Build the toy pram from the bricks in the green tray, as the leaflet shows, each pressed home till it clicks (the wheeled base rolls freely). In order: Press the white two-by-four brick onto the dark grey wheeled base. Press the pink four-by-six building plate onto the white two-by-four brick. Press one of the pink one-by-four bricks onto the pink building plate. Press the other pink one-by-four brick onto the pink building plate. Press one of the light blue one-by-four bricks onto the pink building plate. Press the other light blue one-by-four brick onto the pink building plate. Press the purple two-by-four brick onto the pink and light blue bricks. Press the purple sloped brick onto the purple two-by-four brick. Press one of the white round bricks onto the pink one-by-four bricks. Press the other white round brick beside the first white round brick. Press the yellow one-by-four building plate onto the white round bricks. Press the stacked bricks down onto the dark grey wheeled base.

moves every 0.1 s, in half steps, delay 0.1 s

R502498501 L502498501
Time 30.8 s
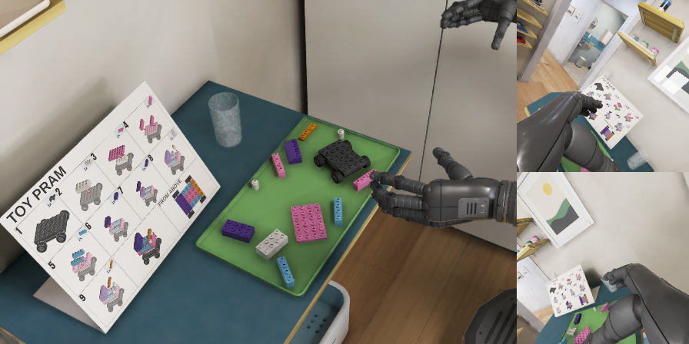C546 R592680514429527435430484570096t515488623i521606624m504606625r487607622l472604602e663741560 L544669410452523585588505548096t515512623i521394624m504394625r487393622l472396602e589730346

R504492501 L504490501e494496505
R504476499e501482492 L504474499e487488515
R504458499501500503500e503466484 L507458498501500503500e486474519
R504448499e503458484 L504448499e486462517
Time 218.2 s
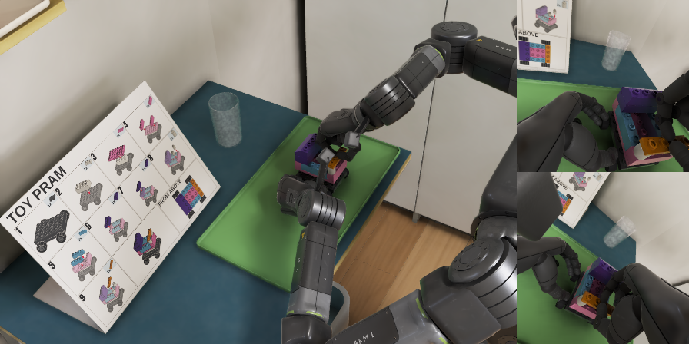C546 R523732481502600503420500560000t518538606i520553607m507545563r490543556l478542551e589699527 L508748475539564566590489458044t515483624i524424625m506424626r490460566l479461560e502732356

R501502498t499500500i499500500
Rt500499500i500501500
Rt500498500i500502500
R502498501t500497500i500503500
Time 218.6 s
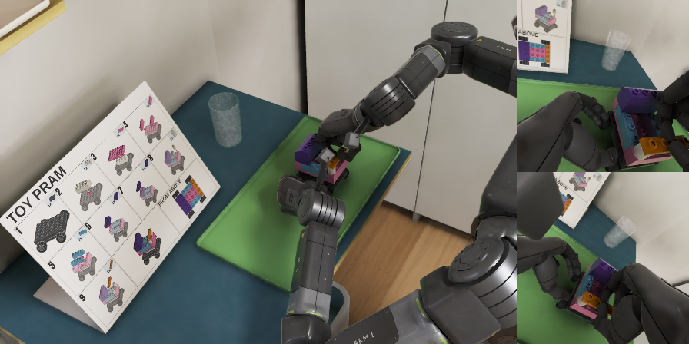C546 R523733481502600503420499560000t517537606i519554607m507545563r490543556l478542551e589699527 L508748475539564566590489458044t515483624i524424625m506424625r490460566l479461560e502731356

R502492501t501496501i500504501 Lt491501500
R502482501t501492502i499508501m500499504r500499502l501498502
R500476500t500496500m500500506r500498506l500499503e497474503
R500480500m500500506l501498506e497472503 Lt491499499
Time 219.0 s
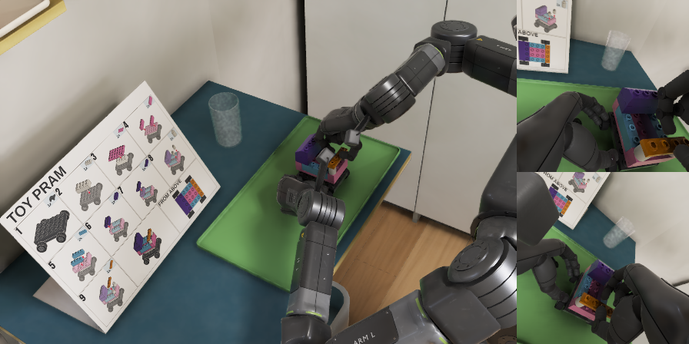C546 R523730481502600503420500560006t518531607i519560608m507545565r490542557l479541552e589698527 L508747475539564566590489458047t514485625i524424625m506423626r490460566l479461560e501731356

R502490501i499502500m499500506r500499503l500499504 Lt492498499
Rm499499505r500500502 Lt492497499
Rr500500502l500500502
Lt492496499m500501500
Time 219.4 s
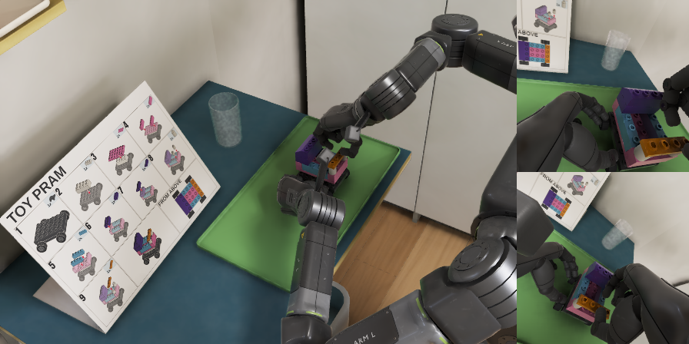C546 R523729481502600504420499560008t518531606i518564608m506544573r490541562l478540557e588695528 L508747475539564566590489457047t514485625i524424625m506423626r490460566l479461560e502731356

Rm500500501r500500502
Rr500500502l500500501 Lt493496499
hold
hold
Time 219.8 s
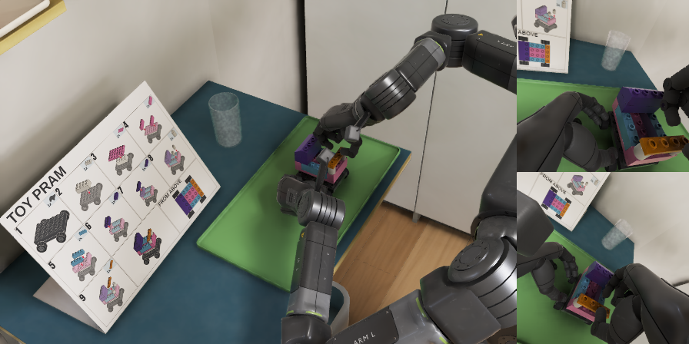C546 R523729481502600503420499560008t518531606i518564608m506544574r490541565l478540559e588695528 L508748475539564566590489458043t515482624i524424625m506423626r490460566l479461560e502731356

Rl501499501 Lm500501499
Lt492500499
hold
hold
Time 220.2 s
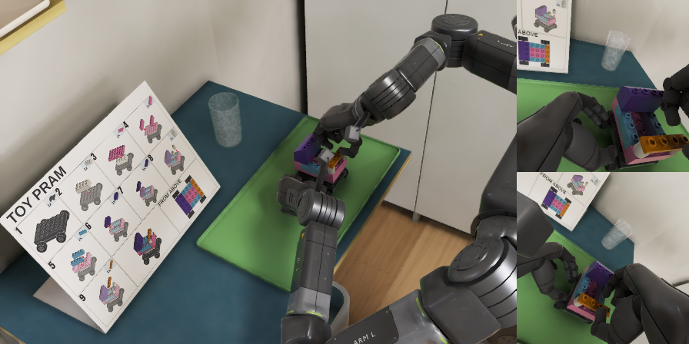C546 R523729481502600503420500560008t518531606i518564608m506544574r490541566l479539560e588695528 L508748475539564566590489458041t515480624i524424625m506424625r490460566l479461560e502731356

R503500497499500502500t500502500i500497500 Lt492502500m500499501
R504502495497500501500t500505500i501495500 Lt492503500
R506504495497500501500
R505504497497500501500i501495500 Lt492503500
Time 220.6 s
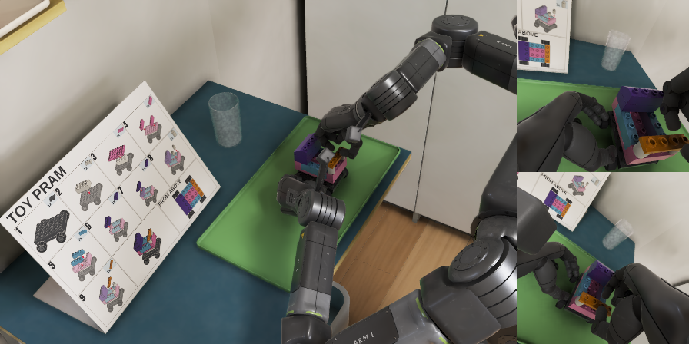C546 R524729481501600502420500560003t518534606i518561608m506544574r490541566l479539560e589695528 L508748475539564566590489458042t515481624i524424625m506424625r490460566l479461560e502731356

R505504497497500501500i500495500 Lt492503500
R506504495497500501500t500501500i500495500 Lt492504500
R503506497t500501500i500495499
R503506499t500502500i501495499
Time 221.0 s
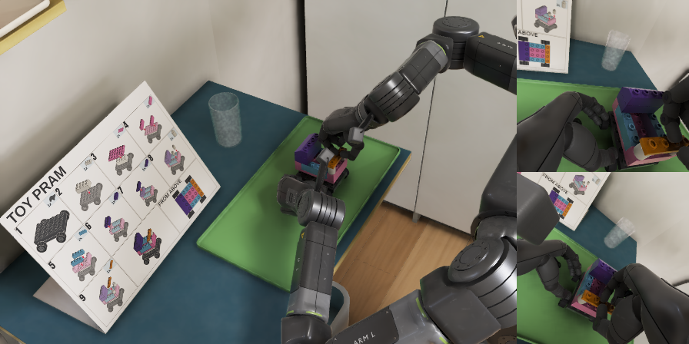C546 R524730480500600501420500560000t518536606i519555608m506544574r490541566l479539560e590697528 L508747475539564566590489458044t515483625i524424625m506423626r490460566l479461560e502731356

R502508501t500503500 Lt493501499
R502508501t500504500i500498500
R503510499t500504500 Lt494499499
R503512499500500500500t500504500 Lt497498499m500501499
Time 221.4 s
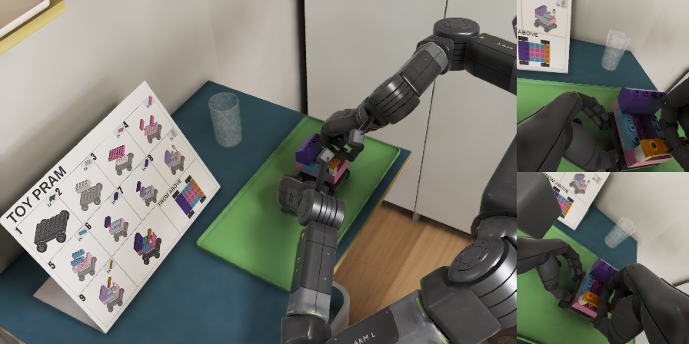C546 R524732480500600501420499560000t518539607i520551607m506544574r490541566l479539560e590697528 L508748475539564566590489457048t514486624i524424625m506423626r490460566l479461560e502731356

R503516499t500501499i500500501 Lt500493499i500502500m500503499r500499499l500500499
R503518499t500502498i500499500m500500498r500500498l500501498 Lt501489499i500504500m500505499r500500497l500500497
Rm500500497r500500497l500500497 Lt500488499i499505500l501500497
Rm500500497 Lt500492500i499502500r500500497
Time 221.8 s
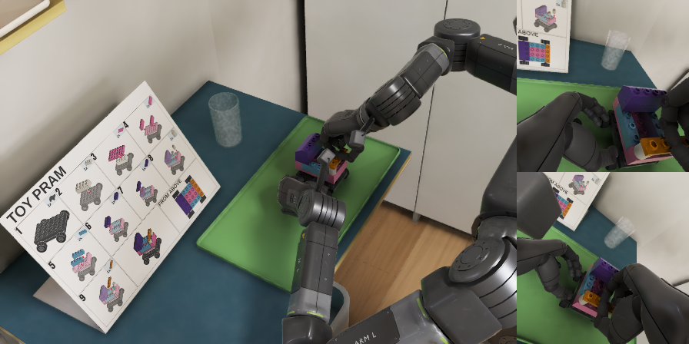C546 R524732480499600501420498560000t517539606i520551605m506544573r490541565l479539559e590698528 L508748475539564566590489457036t517479624i524428625m506427625r490460564l478460558e502731356

R503510499m500500497r500500497l500500498 Lt499499500i500498500m500499500r500500497l501499498
R503504499i500499502m500500497r500501498l500501498 Lt498504501i500496501l500500498
R503498499 Lt498506501i500495501m500497501r500499498l500500498
R503492499 Lt498506501i500495501l500500499
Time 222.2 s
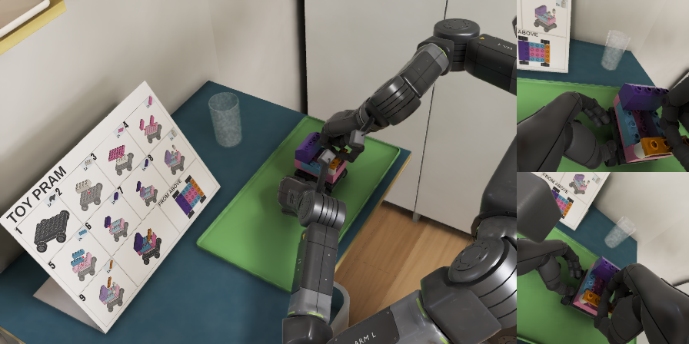C546 R524732480499600501420499560000t517539606i520551606m506544569r490541561l479540556e590698528 L508748475539564566590490457030t517474623i523430625m506427625r490460561l479460555e502732356

R503488499 Li500495500r500499500
R502486501 Lt497506501r500502503l501502503
R502488501 Lt497508501i501496500m500498500
Lt496509501r500501503
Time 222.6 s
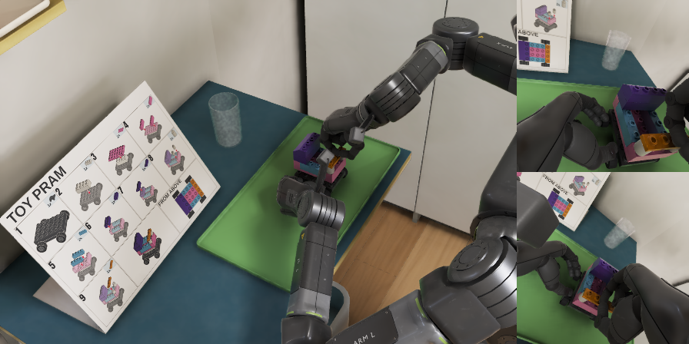C546 R525730480500600501420500560000t517539606i519551607m506544568r490541561l479540555e590697528 L508748475539564566590490458036t517477624i523426625m506425625r490461562l479461556e502732356

R503498499 Lt496509500i501496501l500500501
Lt496509500i500496501r500499501l500499501
Lt495507500r500499501
Lr500499501l500499501
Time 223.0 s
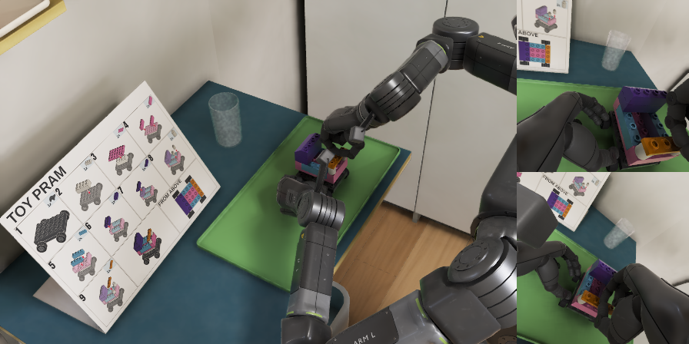C546 R525730480500600501420500560000t517539606i519551607m506544568r490541561l479540555e589697528 L508748475539564566590490457044t516483624i524424625m506424625r490461564l479462558e502731356

Lr500499501l500500501
Ll500500501
Lt496499500i500501500r500500501
Lt496496500i500502500
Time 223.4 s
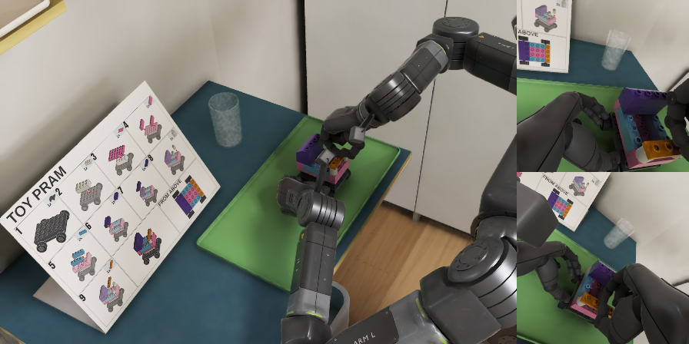C546 R525730479500600501420500560000t517539606i519551607m506544568r490541561l479540555e589697528 L508748475539564566590489457052t516489625i524422626m506424625r490460566l479461559e502731356

Lt496495500
Lt496494500
Lt495493499
Lt495493499
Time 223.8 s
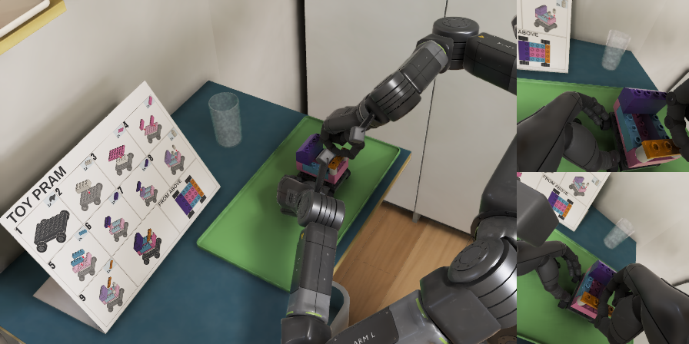C546 R525730479500600501420500560000t517539606i519551607m506544568r490541561l479540555e589697528 L508748475539564566590489457049t516487625i524423626m506424625r490460566l479461560e502731356

Lt495494499i499502499
Lt495495499
hold
hold
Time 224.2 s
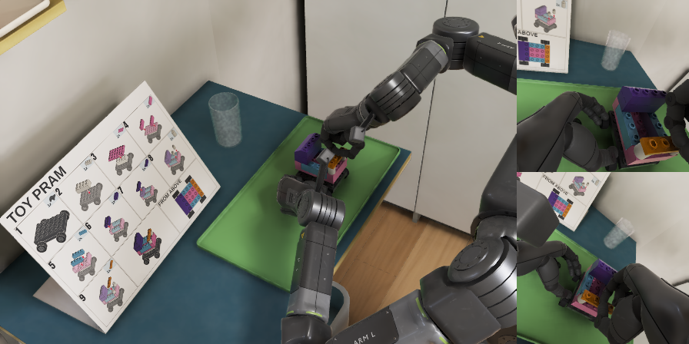C546 R525730480500600501420500560000t517539606i519551607m506544568r490541561l479540555e589697528 L508748475539564566590489457043t516481624i524424625m506424625r490460566l479461560e502731356

hold
Lt494499500
Lt494500500i500502500
R503490505497502503500t501500502i500501502 L499498496t494506500i500496500m500495500
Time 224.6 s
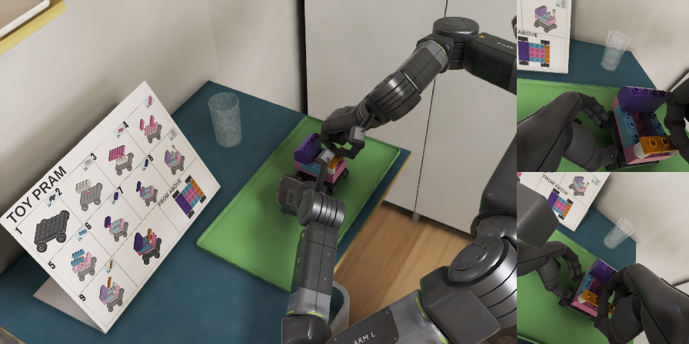C546 R525730480500600501420500560000t517539606i519551607m506544568r490541561l479540555e589697528 L508748475539564566590490457041t516480624i524424625m506424625r490460566l479461560e502731356

R506474514491502510500t501484515i497517515m500500502r500499502l500500501 L497480489499498502500t493515500i500489500m500489500
R512464533483504514500t497462519i495543519m500499504r500500502l500500502 L490460474501496504500t493523499i500483500m500485500
R521462559480506517500t498456514i497548512m500499504 L484442457504494508500t500522499i500484500m500483500
R528466578479506519500t499467503i499533501m500500504r499500502l500500502e614496543 L478438443504492508500t504518499i500484500m500483500e487464448
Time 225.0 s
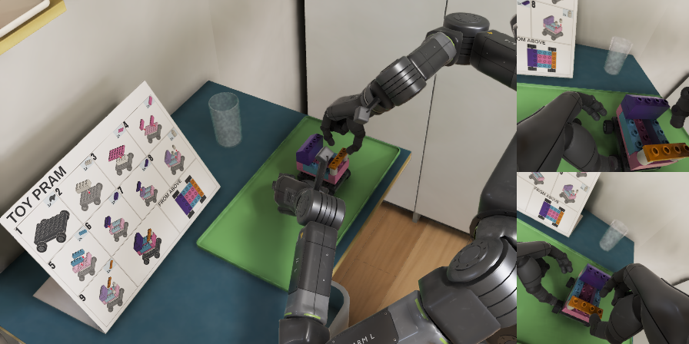C546 R526724484493599492422499562033t516514624i515581627m506543571r491541563l479540557e595696531 L506743471536564567591491459071t509497624i524411625m506411626r490460566l479461560e501730354

R531472588479506519500t499482497i500516496r500499503l500500502e629494537 L476438438504490508500t505512499i500489500m500486500e489458442
R529476587479506521500i500506498r500500502 L474442437503490509500
R526478577481506519500r500500502 L478450443504492508500t502502500i500496499
R520482557484506516500l500499501 L484464457503494505500
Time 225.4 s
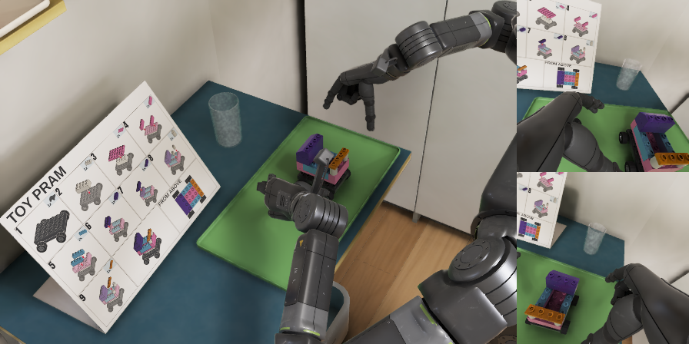C546 R531719502478595478425498566070t515489623i515605624m506544574r490541565l478540559e621696538 L500730459527564571594498466096t514513623i524397625m506395626r490460566l479461560e499722342

R510490526 L492482479
hold
Rl501500500
hold
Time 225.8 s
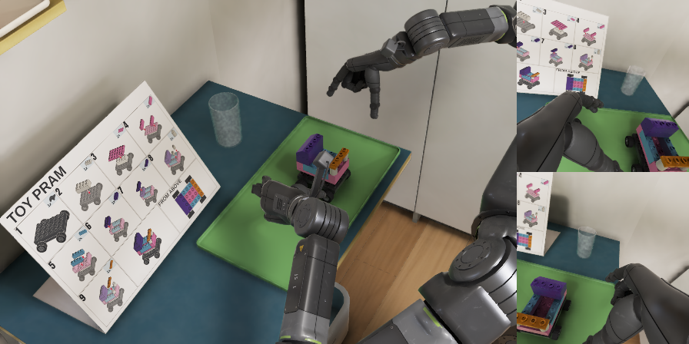C546 R533717507473592474426497567071t515488623i515605624m506544574r490540566l478539560e632695539 L498727455525564572595500468096t515512623i524394624m506394626r490460566l479461560e499718336

hold
hold
L501498498
R501498498
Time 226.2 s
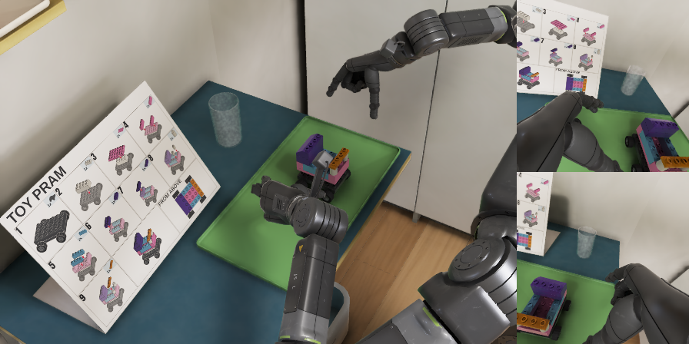C546 R533717507473593474426497567072t515488623i515605624m506544574r490541566l479539560e632696539 L498727455525564572595500468096t515512623i524394624m506394626r490460566l479461560e499718336

hold
hold
hold
hold
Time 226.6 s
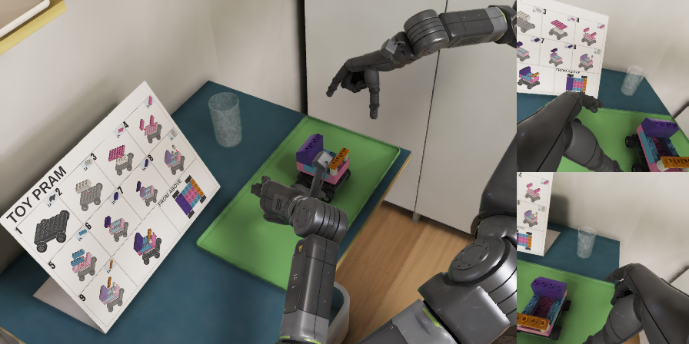C546 R533717507473593474426497567072t515488623i515605624m506544574r490541566l479539560e632696539 L498727455525564572595500468096t515512623i524394624m506394626r490460566l479461560e499718336

hold
hold
hold
hold
hold
hold
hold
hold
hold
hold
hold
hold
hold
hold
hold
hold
R501498498
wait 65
done
